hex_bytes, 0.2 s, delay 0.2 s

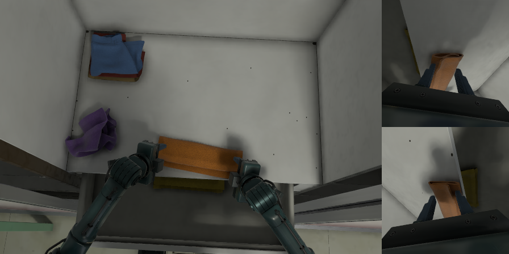R 147 1090 175, -17 86 47, -16 45 -88, 48. L -79 1087 215, 34 86 37, 16 -45 88, 48. Base. Camera 1916, 1 96 27, 100 -1 0

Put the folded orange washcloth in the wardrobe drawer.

7F68487D477A80F83C6577F67B37CF8897FE7D8644800800800
